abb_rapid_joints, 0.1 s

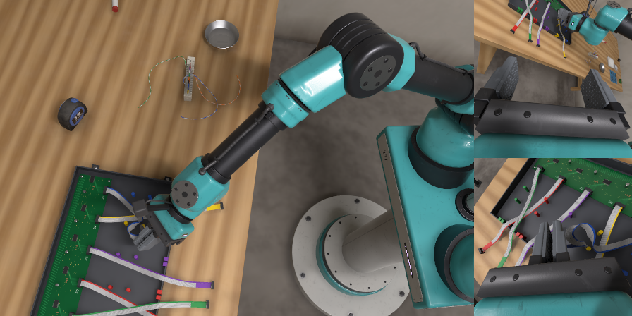R joints -19 57 76 58 1 104, 797 64 98, 68 46 -56, 51 -86 -9, 5. L joints 21 0 127 81 33 88, 460 312 271, 77 -47 -44, -22 -83 52, 94. Camera 712 246 1010, -13 -37 -92, -99 8 10
T_ROB_R: MoveAbsJ [-18.7,57.3,75.9,58.4,0.5,104.3], vmax, fine, tool0;
T_ROB_R: g_MoveTo 5.0;
T_ROB_L: MoveAbsJ [20.7,0.3,127.0,81.2,33.5,87.8], vmax, fine, tool0;
T_ROB_L: g_MoveTo 94.0;

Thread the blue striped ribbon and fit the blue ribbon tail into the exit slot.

T_ROB_R: MoveAbsJ [-18.5,56.9,76.0,48.2,5.1,111.5], vmax, fine, tool0;
T_ROB_R: g_MoveTo 3.9;
